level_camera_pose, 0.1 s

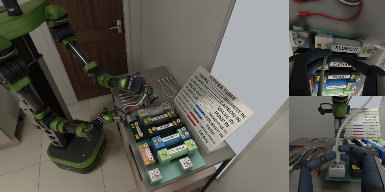R -113 784 666, 92 -1 40, 39 -9 -91, 4, tips 0 -10 125, 12 11 130, -12 12 131. L 34 784 719, 13 99 6, 90 -15 42, 22, tips 0 20 130, 12 -19 130, -12 -19 131. Base. Camera 1757, 1 70 72, 100 -1 0
R472696417592499540539491409004t500500500i500500500m500500500 L508696430513599506590485542022t500500500i500500500m500500500 B500500500

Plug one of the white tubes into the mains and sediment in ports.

R472696417592499540539491409000t500519486i500481487m500480487 L509700430
